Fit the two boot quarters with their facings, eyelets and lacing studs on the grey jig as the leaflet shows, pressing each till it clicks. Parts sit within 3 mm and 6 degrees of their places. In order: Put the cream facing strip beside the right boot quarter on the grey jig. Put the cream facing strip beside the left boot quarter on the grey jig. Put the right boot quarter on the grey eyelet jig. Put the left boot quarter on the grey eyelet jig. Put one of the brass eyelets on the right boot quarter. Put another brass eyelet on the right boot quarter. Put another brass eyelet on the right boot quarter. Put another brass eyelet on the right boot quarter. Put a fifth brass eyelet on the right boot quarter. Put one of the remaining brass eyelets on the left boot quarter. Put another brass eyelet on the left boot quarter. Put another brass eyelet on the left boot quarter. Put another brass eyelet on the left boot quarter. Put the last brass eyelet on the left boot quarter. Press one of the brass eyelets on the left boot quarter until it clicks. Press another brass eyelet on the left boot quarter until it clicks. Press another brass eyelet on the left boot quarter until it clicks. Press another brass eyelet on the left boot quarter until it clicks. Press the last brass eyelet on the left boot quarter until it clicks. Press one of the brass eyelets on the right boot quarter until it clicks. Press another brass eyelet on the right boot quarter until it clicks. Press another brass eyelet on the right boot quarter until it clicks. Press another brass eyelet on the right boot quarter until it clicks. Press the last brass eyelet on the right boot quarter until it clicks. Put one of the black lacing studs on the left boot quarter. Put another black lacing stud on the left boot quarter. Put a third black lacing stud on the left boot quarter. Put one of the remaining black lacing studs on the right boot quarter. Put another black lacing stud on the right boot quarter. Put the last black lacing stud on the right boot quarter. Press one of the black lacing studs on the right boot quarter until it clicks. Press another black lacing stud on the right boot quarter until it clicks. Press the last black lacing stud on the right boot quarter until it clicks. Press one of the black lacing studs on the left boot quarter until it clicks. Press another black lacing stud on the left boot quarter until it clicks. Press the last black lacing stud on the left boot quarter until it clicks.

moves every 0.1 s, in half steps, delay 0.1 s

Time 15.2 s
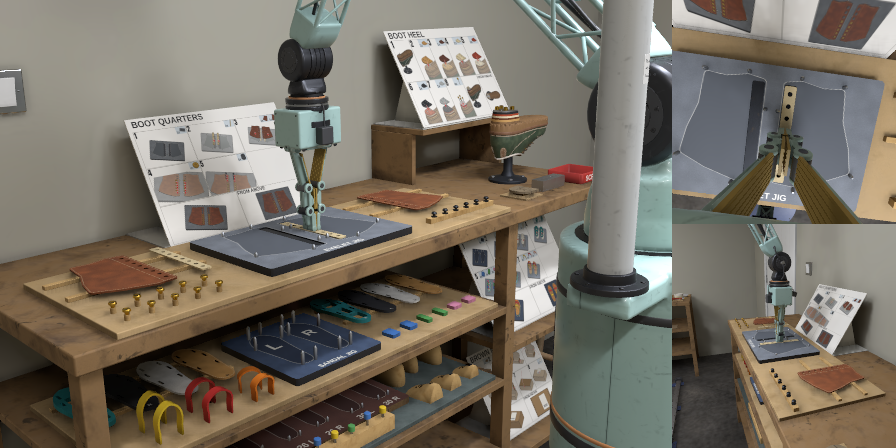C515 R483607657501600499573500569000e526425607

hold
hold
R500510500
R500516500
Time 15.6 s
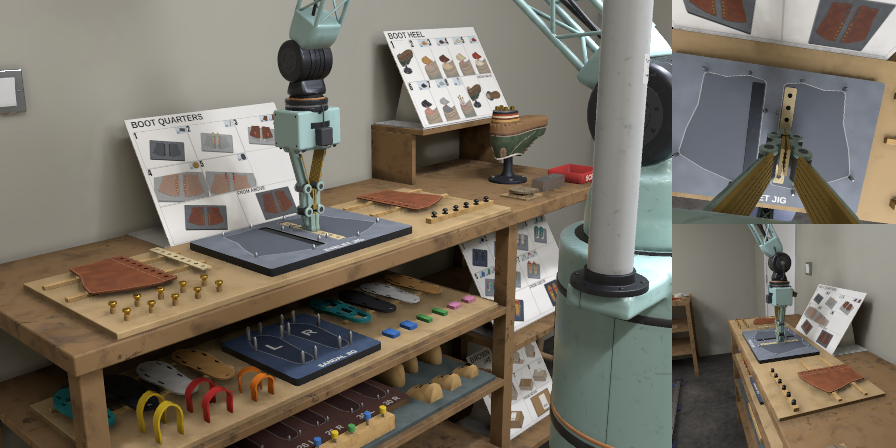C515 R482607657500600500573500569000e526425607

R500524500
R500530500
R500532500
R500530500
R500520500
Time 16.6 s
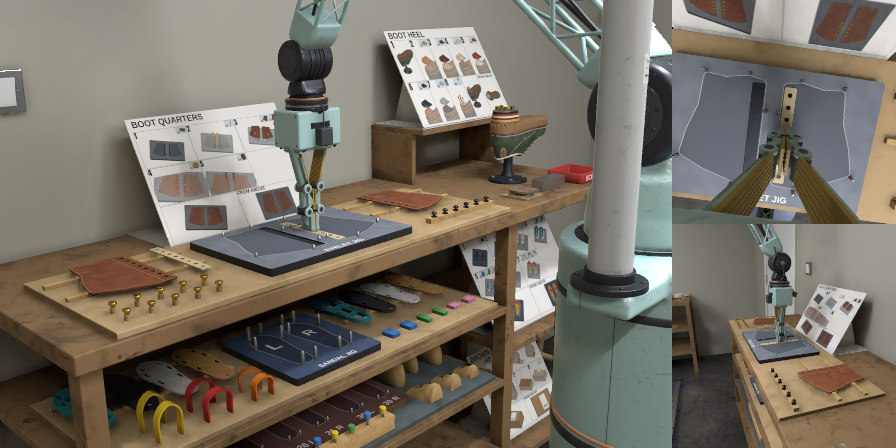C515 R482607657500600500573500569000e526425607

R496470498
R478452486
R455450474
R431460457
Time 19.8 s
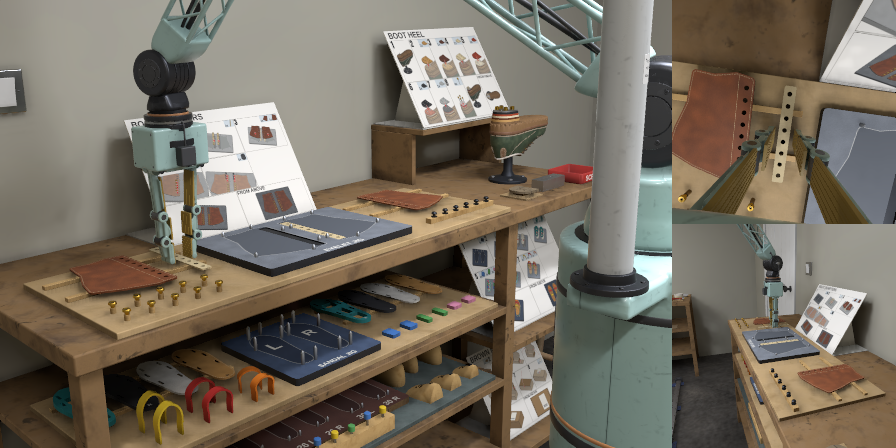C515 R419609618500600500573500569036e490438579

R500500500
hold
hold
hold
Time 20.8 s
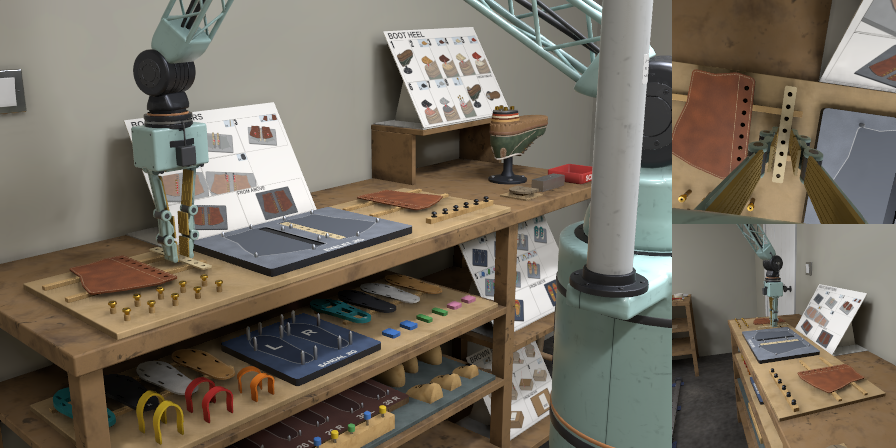C515 R419608618500600500573500569021e490437578

R543458525
R566466538
R581476544
R588488547
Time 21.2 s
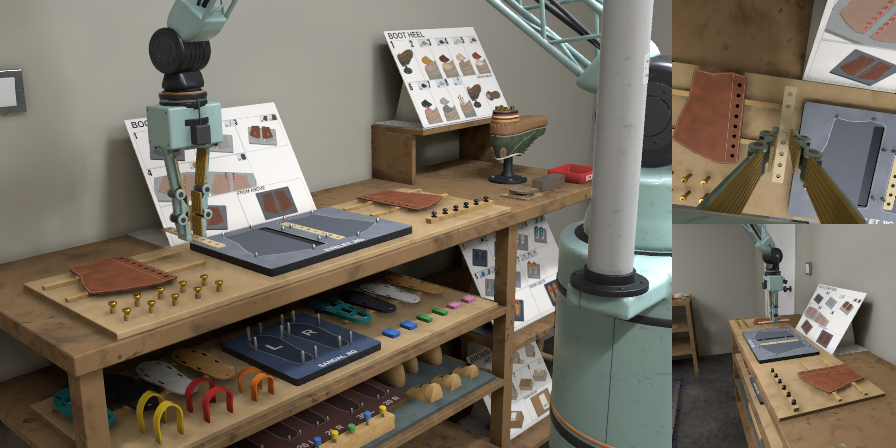C515 R427598622499600500573500569021e499429580

R588490547
R588494549
R586498548
R587502547
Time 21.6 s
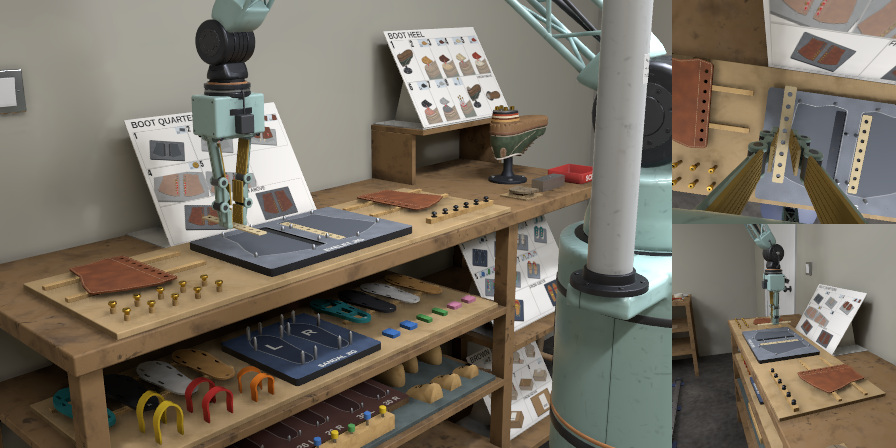C515 R447596633498600500573501569021e510423587

R587506547
R579512543
R567516536
R544522524
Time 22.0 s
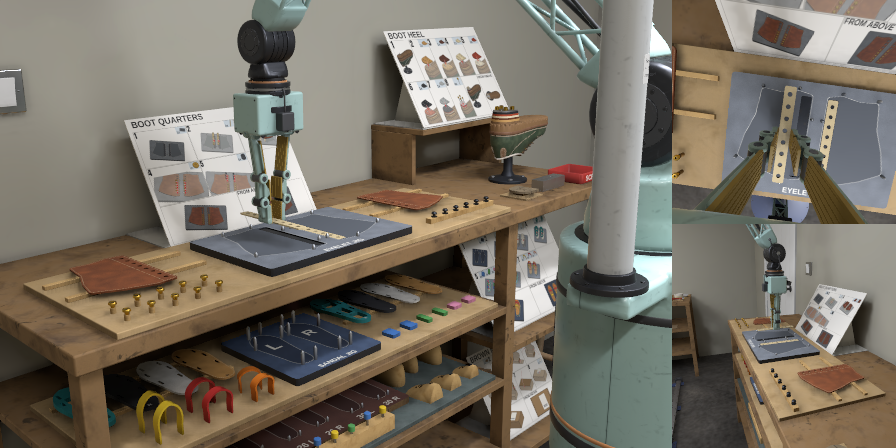C515 R465597643498600499573502569021e520420594

R525528513
R508526506
R502518501
R498508499
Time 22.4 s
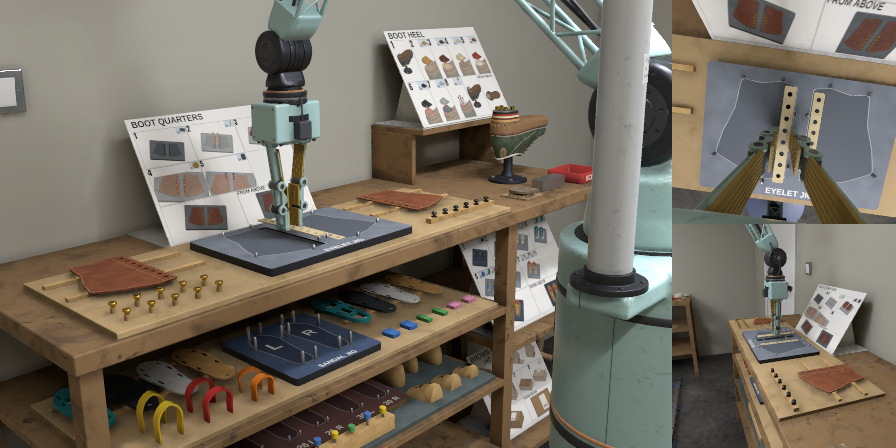C515 R472603647500600499573501569021e521422599

hold
R500500500
hold
hold
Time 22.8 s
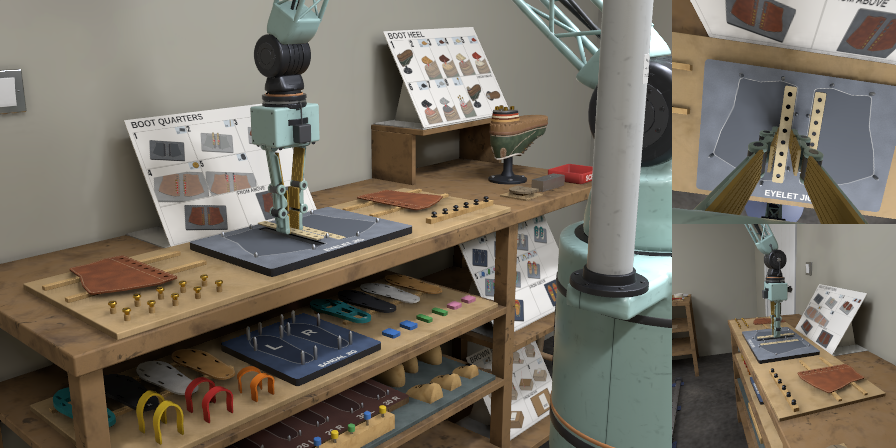C515 R472604647500600500573500569021e520423599

R500506500503500503500
R500512500507500505500
R501512498505500504500
R501508498
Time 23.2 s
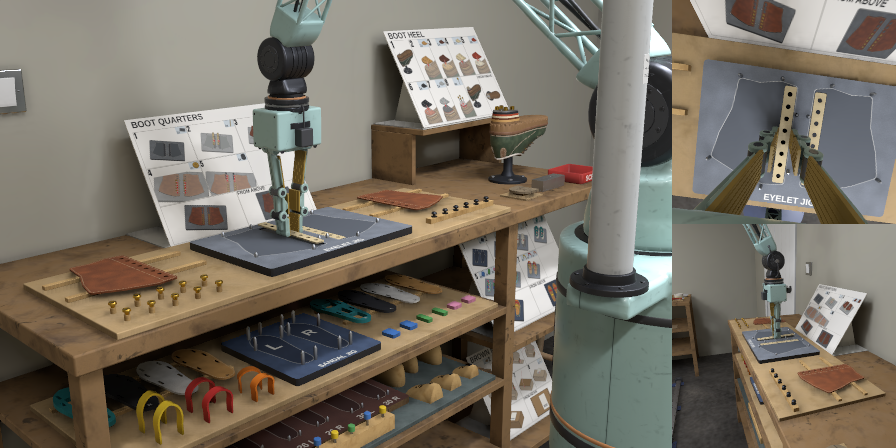C515 R472606647498600503573500569021e521423599

R503504499
hold
R503500499
hold
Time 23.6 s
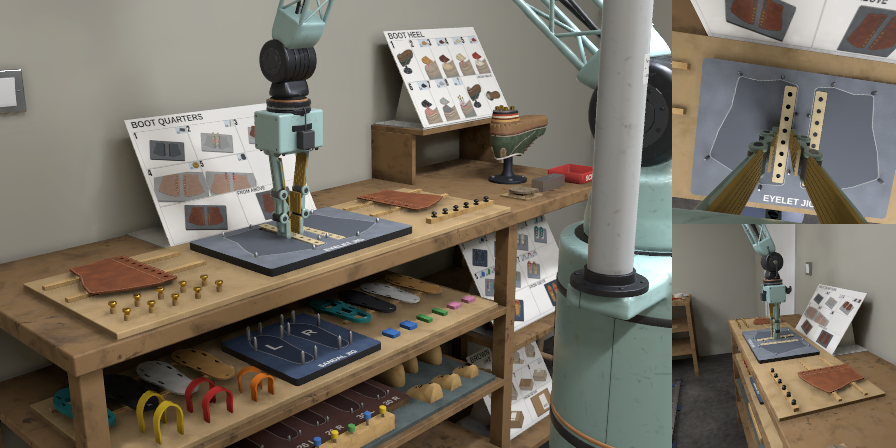C515 R472606646497600503573500569021e521423599

hold
hold
R501500498500500500510
R501500498500500500506
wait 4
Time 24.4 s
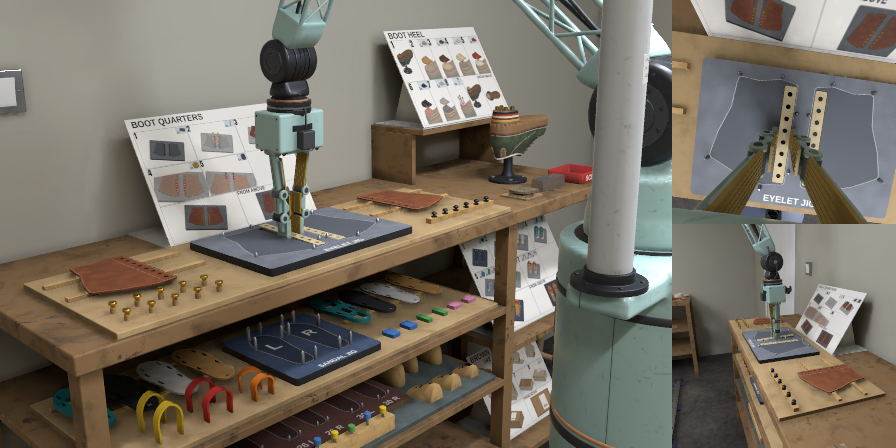C515 R472606646497600503573500569021e521423599

hold
R500502500
hold
hold
R499502502500500500472
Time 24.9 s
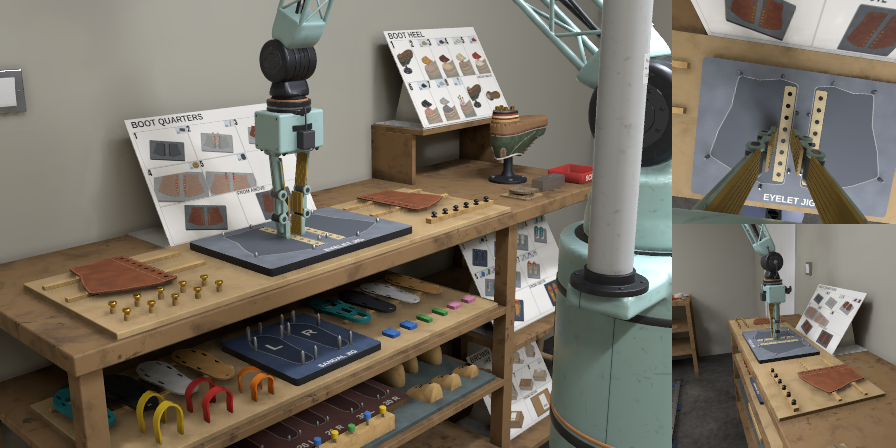C515 R472606646498600503573500569028e521423599

hold
R500500500
hold
R500502500498500499500
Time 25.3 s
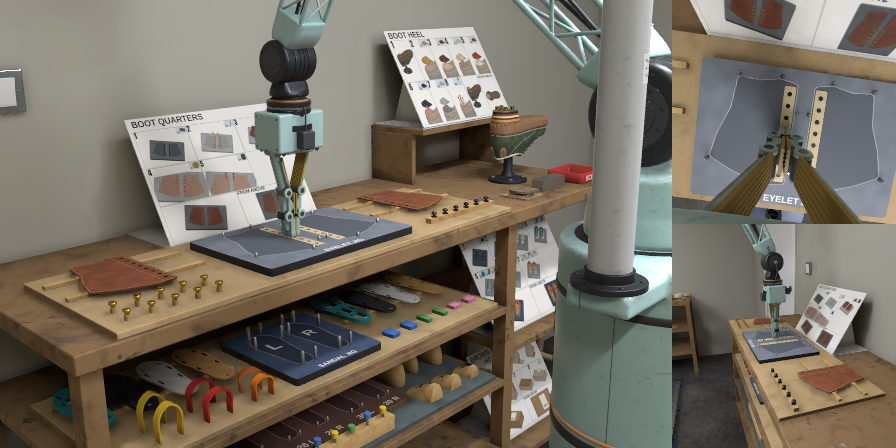C515 R472606646498600503573500569000e520423599

R500510500495500496500
R500518500495500496500
R498526499
R500532500
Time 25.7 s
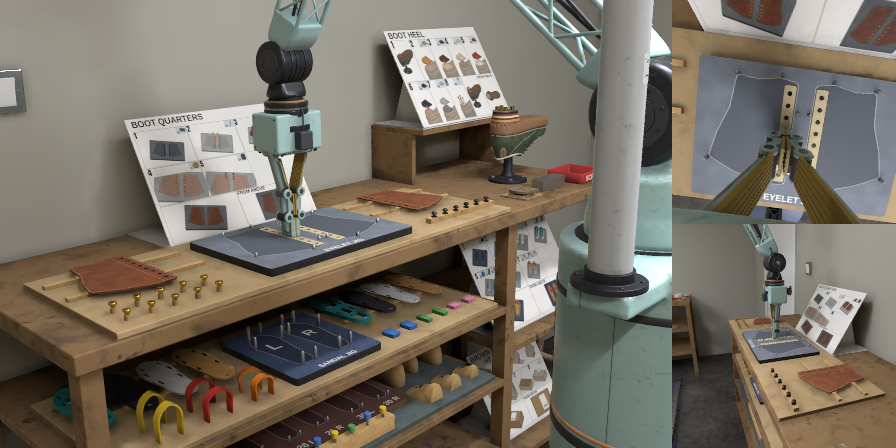C515 R472607646500600500573500569000e519425600

hold
R500526500
R498514499
R498508499
R500506500
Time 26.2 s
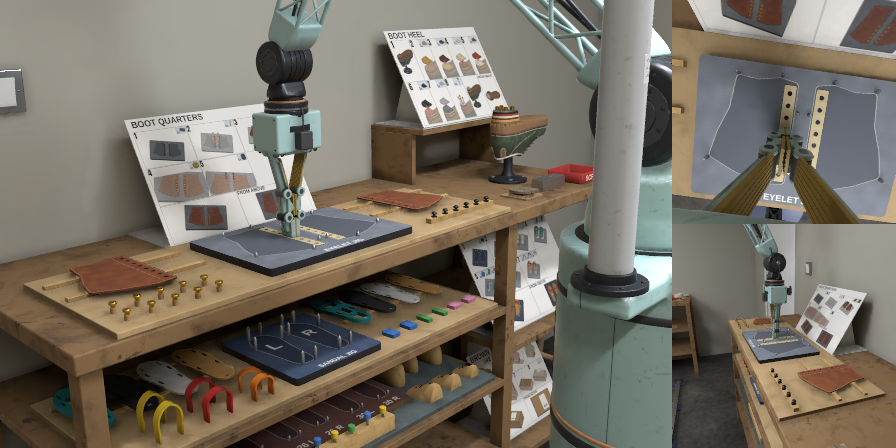C515 R472607646500600500573500569000e519425600

hold
hold
R498488499500500500540
R503470503500500500540
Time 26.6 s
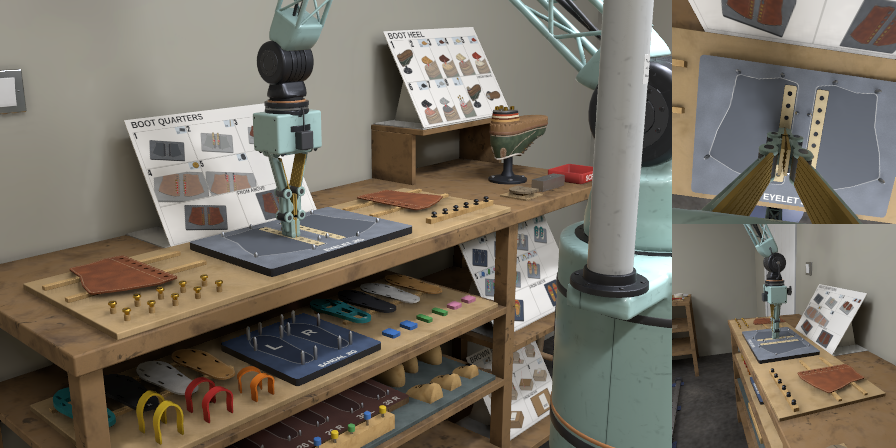C515 R472607646500600500573501569000e520425600

R519458521500500500540
R537458545500498500540
R553468564500498500540
R563476576500498500540
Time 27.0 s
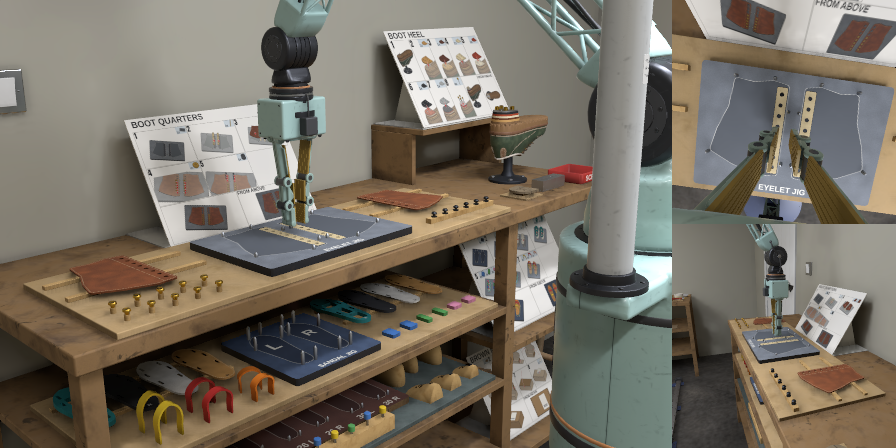C515 R476600651500600500572500569029e525420600

R567486582501498498540
R569490582501498498540
R567492582501496498540
R567494582501496498540
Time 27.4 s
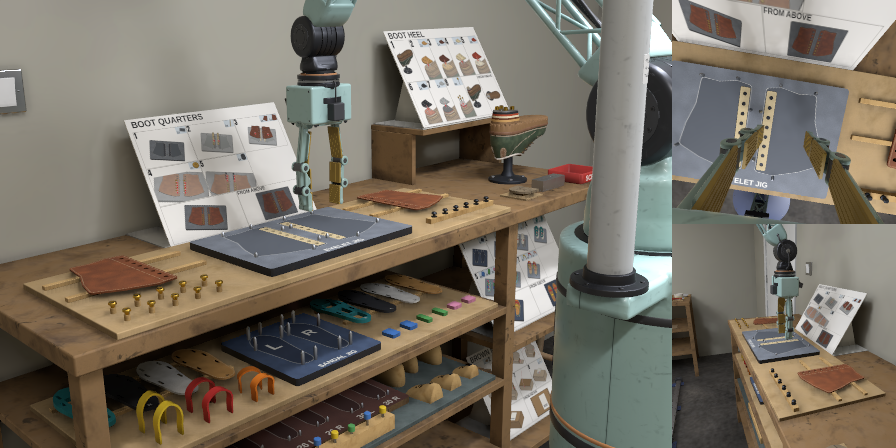C515 R490595668499600499571501570087e536420608

R566498583503498499540
R568500580503498499540
R567500582503498497528
R567502582503498497500
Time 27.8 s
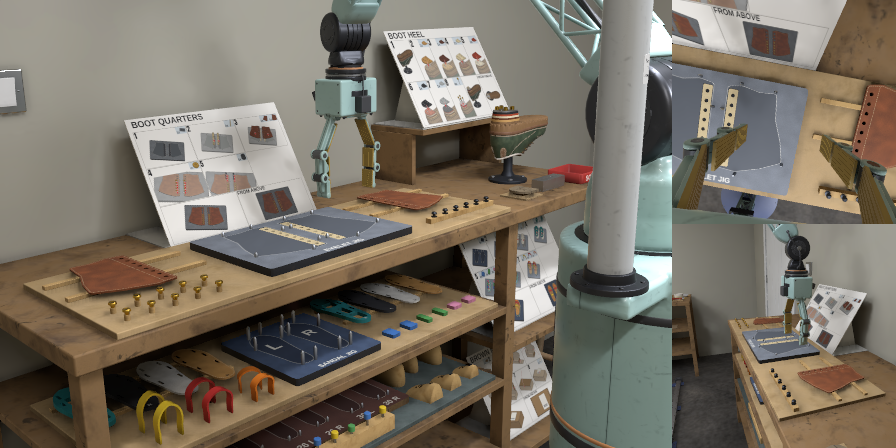C515 R505594686499600499569502572144e546423618

R567502582503498499500
R567506582503496499500
R567508582
R565508581503498497500
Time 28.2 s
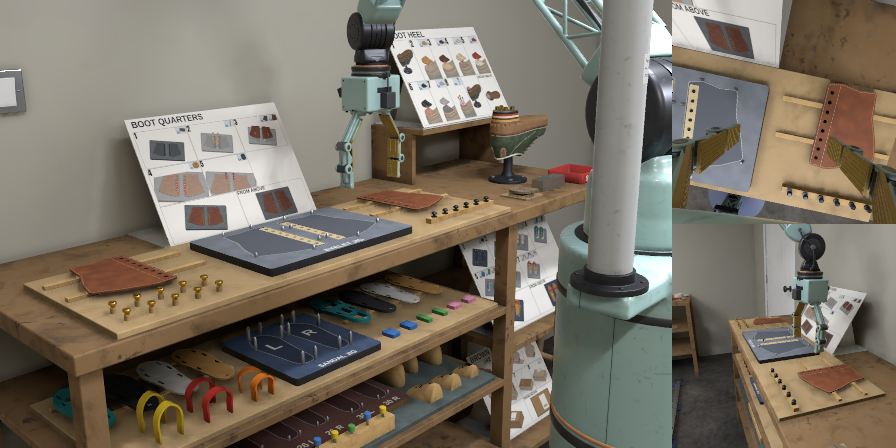C515 R520595704499600498567502574158e555428628

R568512580503498497500
R564518578503498499500
R558522571504498500500
R550526561
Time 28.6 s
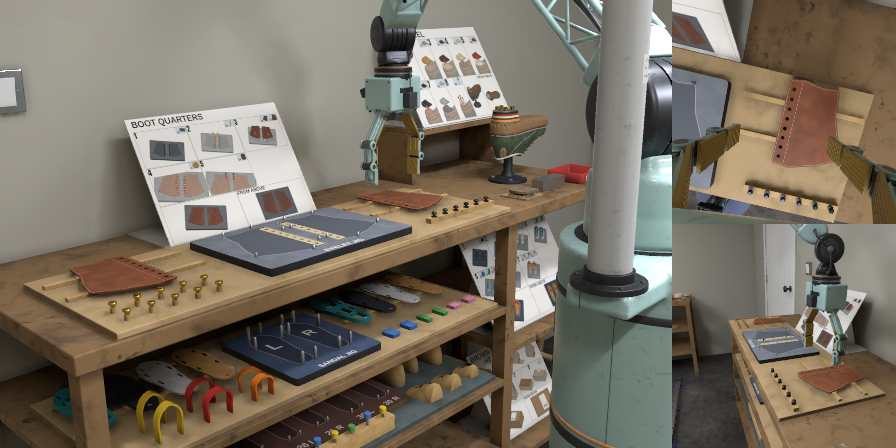C515 R534597721499600498566502575158e563436638

R532534538505498498500
R514538519
R500530504
R498518499503500499500
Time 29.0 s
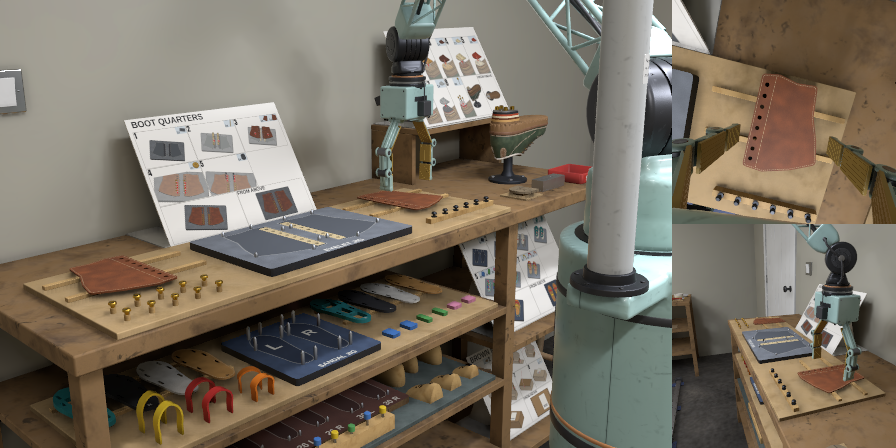C515 R542604731499600499565501576158e567443645

R498506499
hold
hold
hold
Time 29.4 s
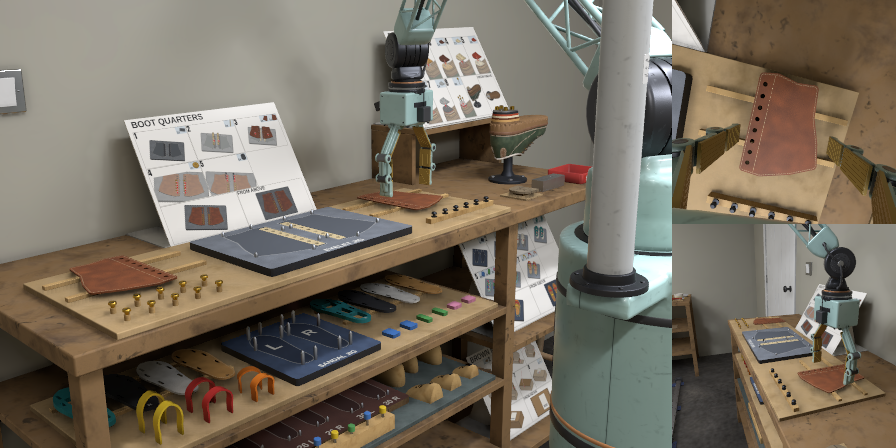C515 R541607731500600500565500576158e567444646

R498512499
R496524498
R496528498
R498520499
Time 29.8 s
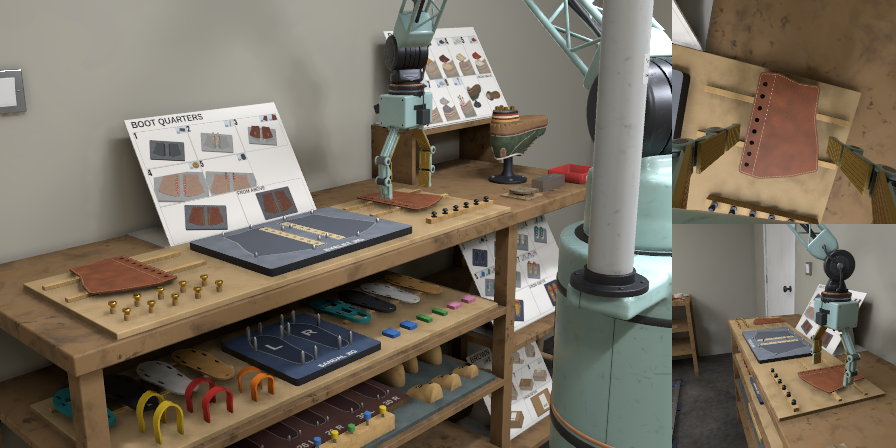C515 R541609731500600500565500576158e566446646

R500510500
hold
hold
R500500500500498500478
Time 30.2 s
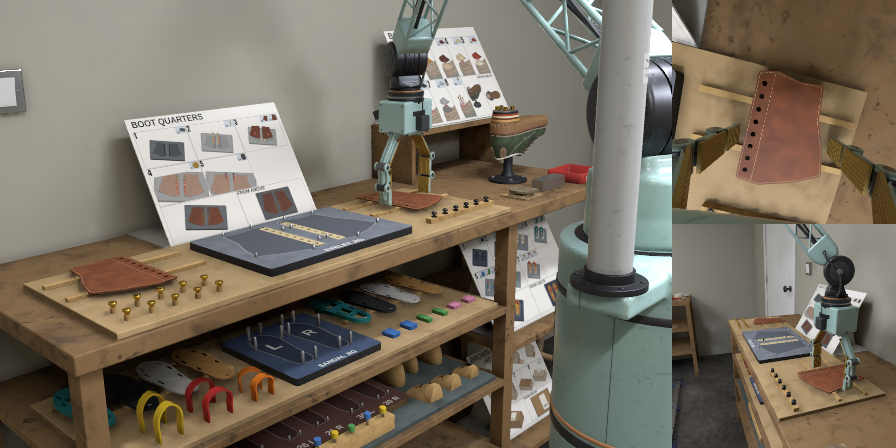C515 R541612730500600500565500576158e566447647

R500500500
R500500500500500500500
hold
hold
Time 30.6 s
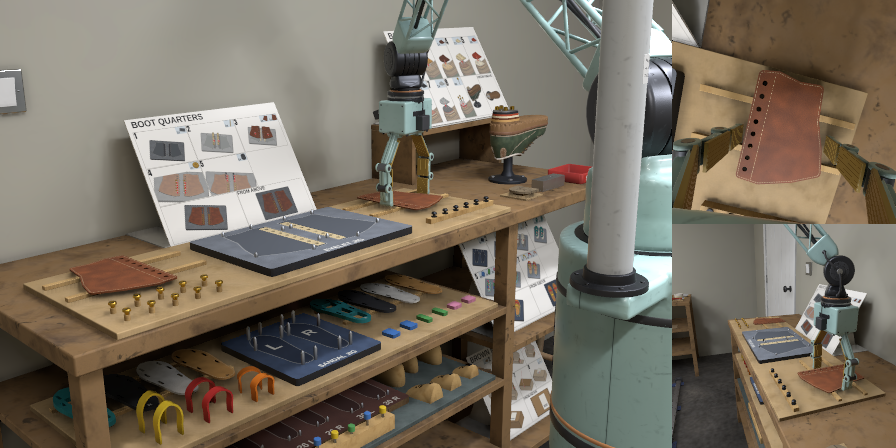C515 R541612730500600500565500576143e566447647

hold
hold
hold
R500482500500500500504
R499464497
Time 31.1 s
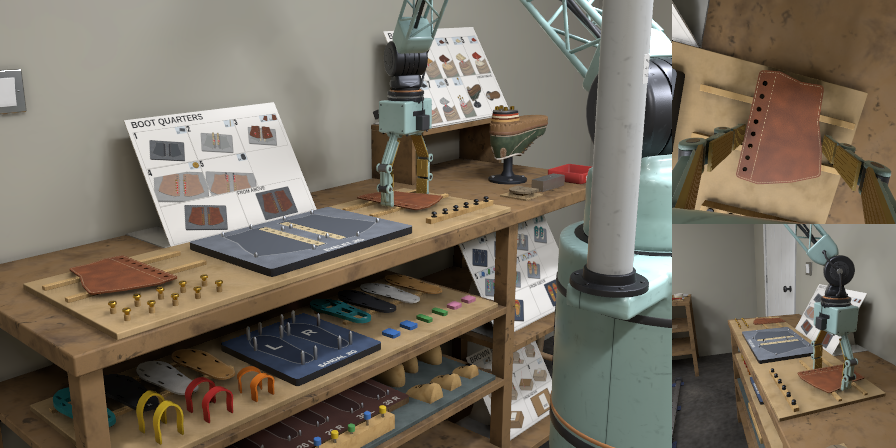C515 R541611730500600500565500576142e566447647

R486452481
R471456461
R457464440
R449472427
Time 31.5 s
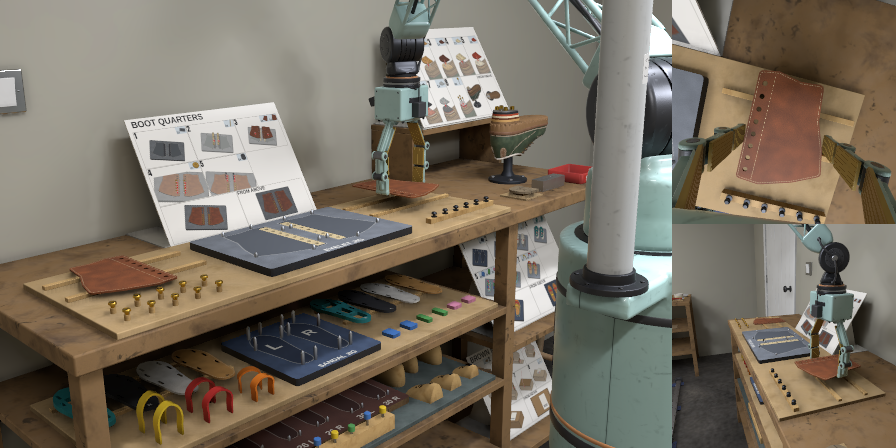C515 R537602725500600501565500576142e565440642

R444482423
R443486421
R443492421
R442494422
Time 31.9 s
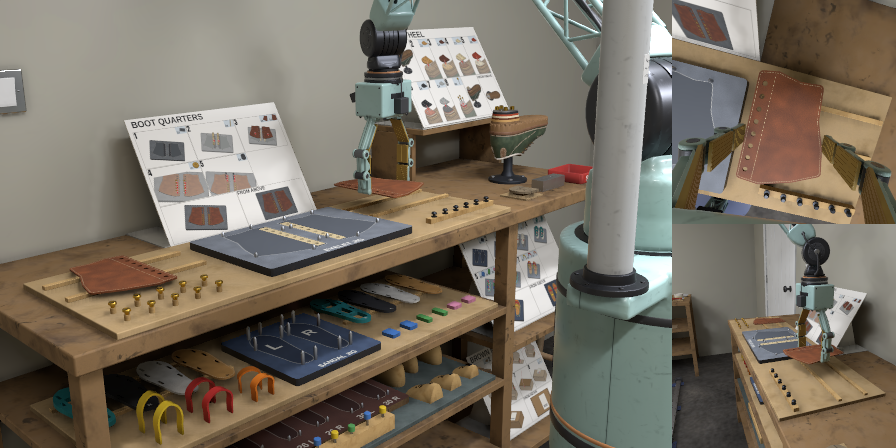C515 R525598708500600502565499576142e558430631

R443496421
R443498421
R443500421
R443502421
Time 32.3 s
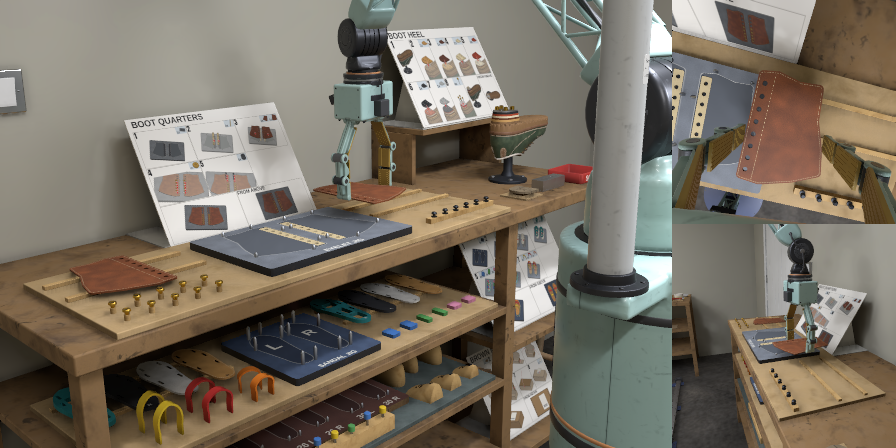C515 R512598690500600501565499576142e550425622

R443504421
R444508423
R448514429
R457518440
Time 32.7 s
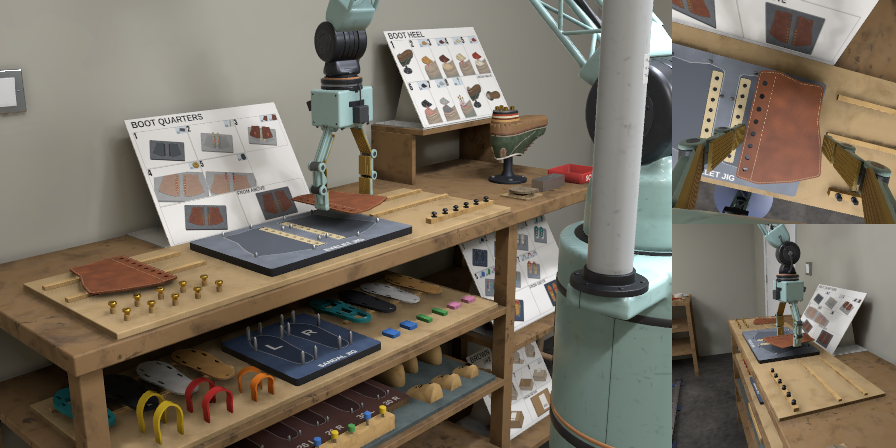C515 R500599673500600501565499576142e541421613

R470524459
R484530478
R493526491
R499518497
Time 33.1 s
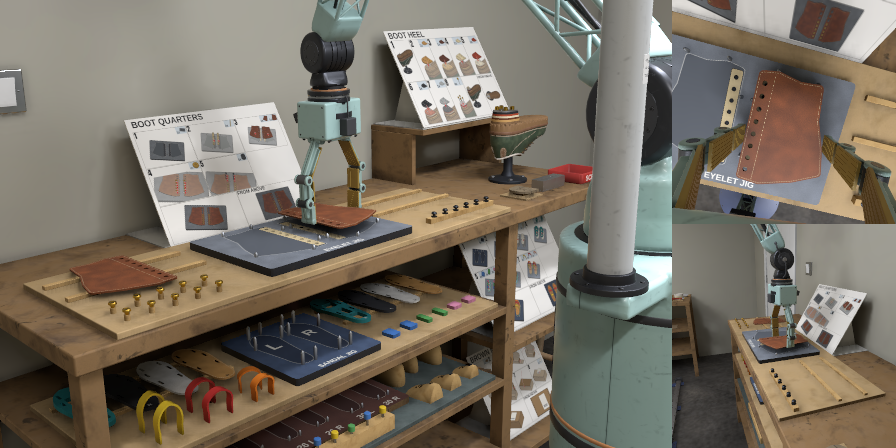C515 R494605665500600500565500576142e535423610

R500506500
hold
hold
hold
R500504500
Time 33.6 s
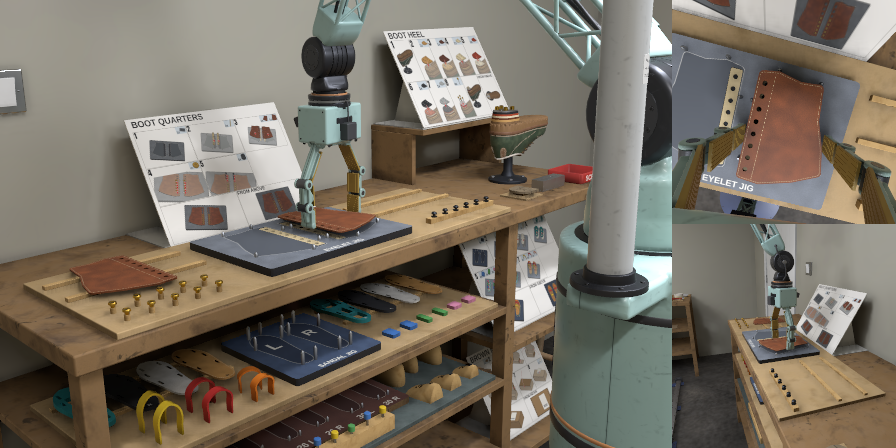C515 R494606665500600500565500576142e534424612

R500508500
R499512502
R500512500
R500510500
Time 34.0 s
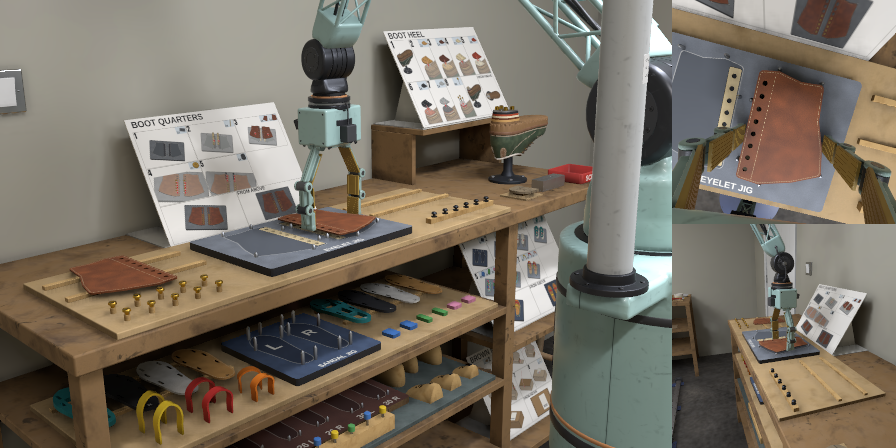C515 R494608665500600500565500576142e533425612

R500508500
hold
hold
hold
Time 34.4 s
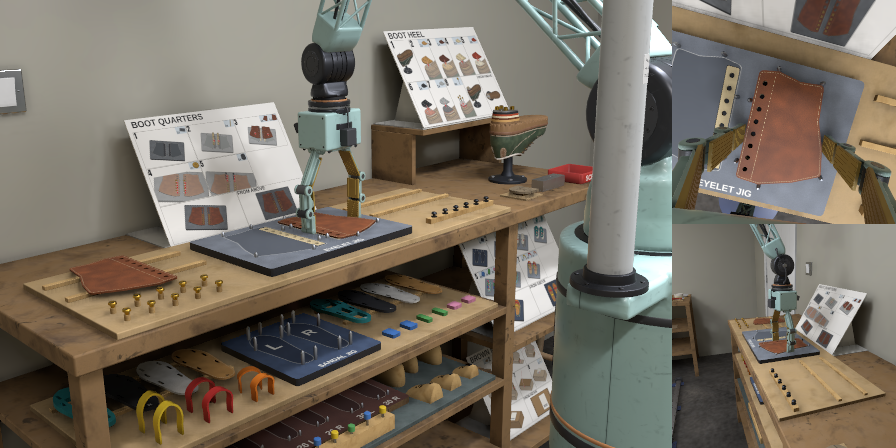C515 R494609665500600500565500576142e533426613

hold
R500500500500500500511
hold
hold
hold
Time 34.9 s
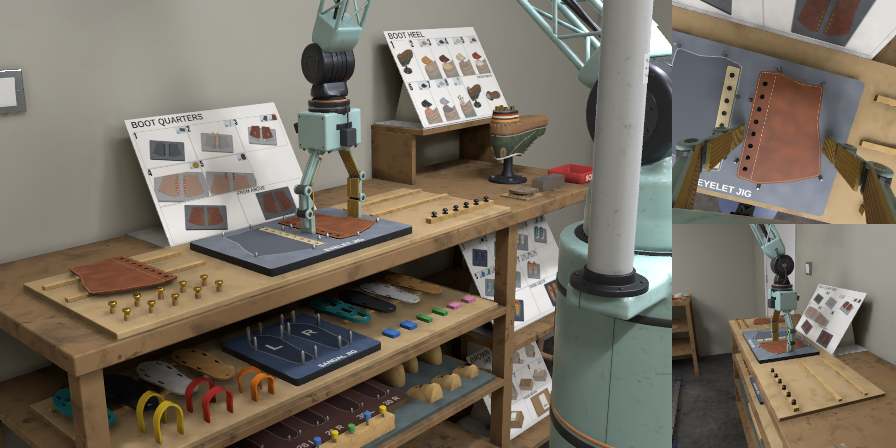C515 R494609665500600500565500576151e533426613

R500492500
R500478500
R500474500
R500486500
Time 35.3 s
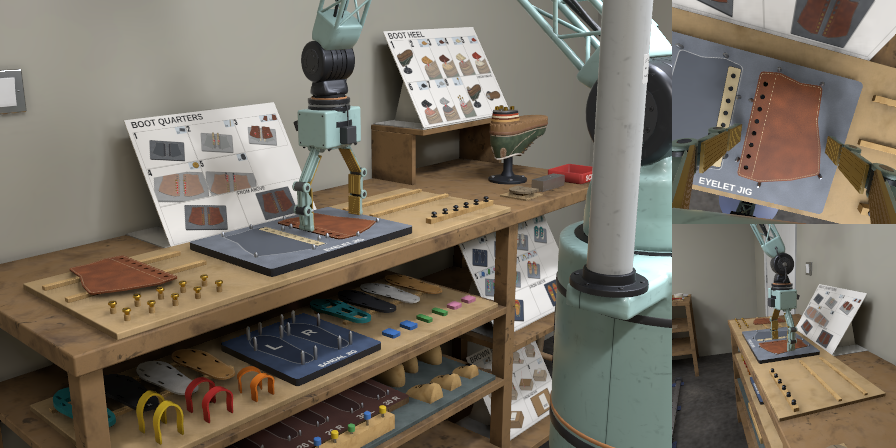C515 R494607665500600500565500576154e533425612

R500498500
hold
hold
R500500500500500500460
R500500500500500500460
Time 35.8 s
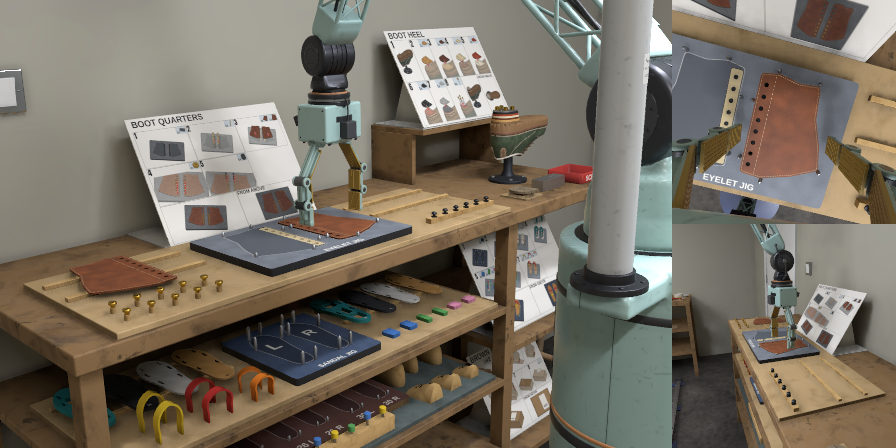C515 R494605665500600500565500576154e534424611

R500500500500500500460
R500500500500500500460
R500500500500500500472
hold
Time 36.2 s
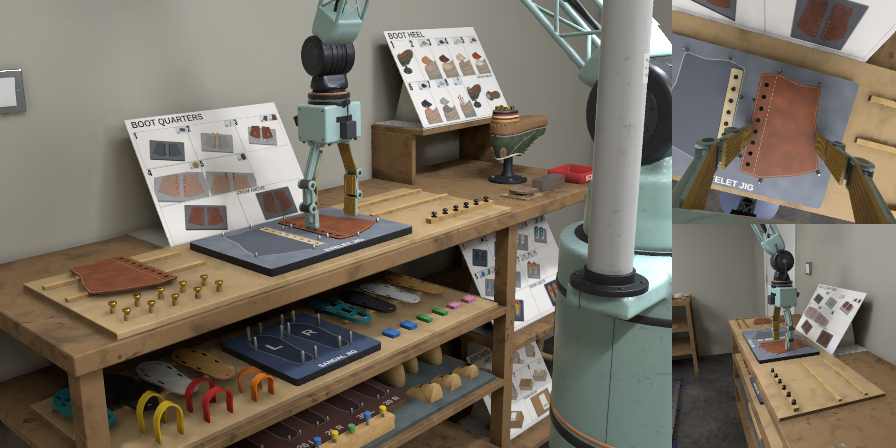C515 R494605665500600500565500576114e534424611

hold
hold
R500502500
R500508500
R500518500
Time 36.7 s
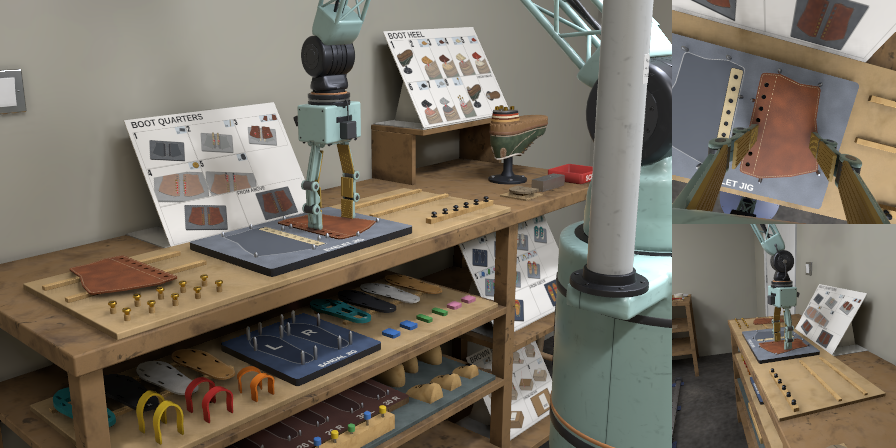C515 R494606665500600500565500576100e534424611

R500526500
R500530500
R500530500
R500524500
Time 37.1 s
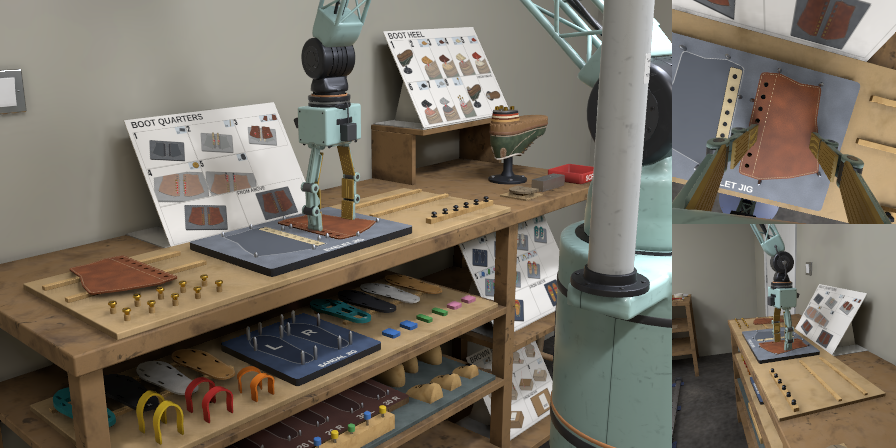C515 R494607665500600500565500576102e534424612

R500514500
R500510500
hold
hold
R500494500500500500540
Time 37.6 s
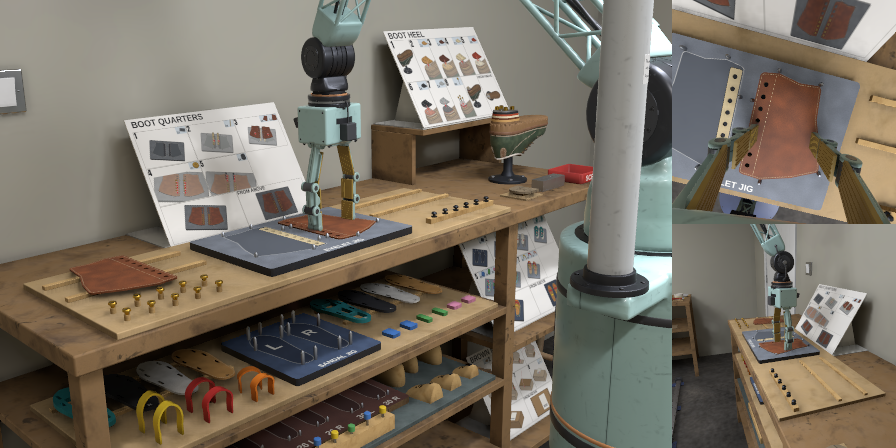C515 R494606665500600500565500576101e534424612

R497476497500500500540
R477460483500502500540
R453456467500504500540
R432466451500504500540
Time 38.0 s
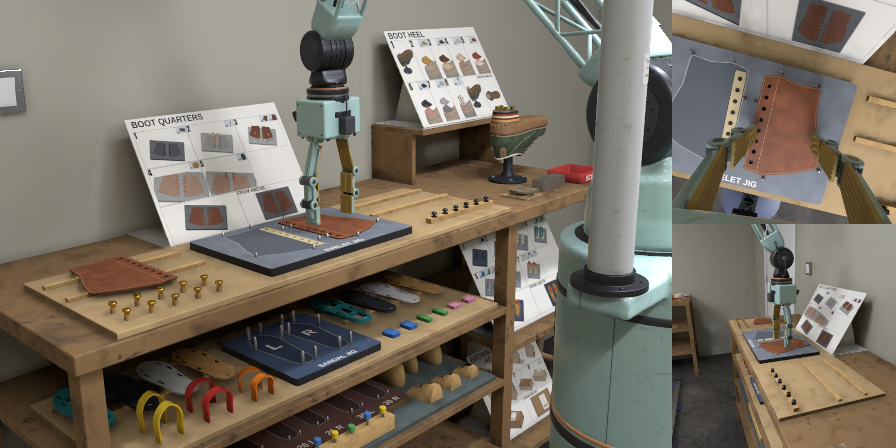C515 R492602664499600500565500576110e534421609

R418474442500506500534
R412482437498506499500
R412490437498504499500
R414492436499504502500
